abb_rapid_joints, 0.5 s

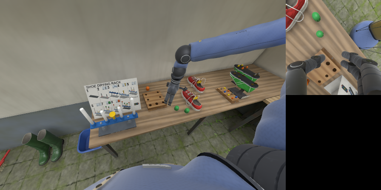R joints 118 53 -128 130 -68 4 21, 570 -306 185, -2 1 -100, -78 63 2, 48, tips 0 -36 176, 15 34 178, -15 34 178. Torso joints 708. Base. Head -10 47. Camera 134 -20 763, 66 -11 -74, -17 -99 0
MoveAbsJ [117.6,52.9,-127.7,130.0,-68.1,3.9,21.3], vmax, fine, tool0;
g_MoveTo 47.8;
Set_thumb [0.0,-36.0,176.4];
Set_index [15.2,34.5,178.1];
Set_middle [-15.2,34.2,177.8];
Set_torso [708.5];
Set_base [0.0,0.0,0.0];
Set_head [-9.7,47.4];

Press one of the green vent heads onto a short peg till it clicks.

MoveAbsJ [110.6,61.0,-129.4,123.7,-67.1,-3.4,8.1], vmax, fine, tool0;
g_MoveTo 47.6;
Set_thumb [0.0,-35.7,176.3];
Set_index [15.2,34.7,178.2];
Set_middle [-15.2,34.4,177.8];
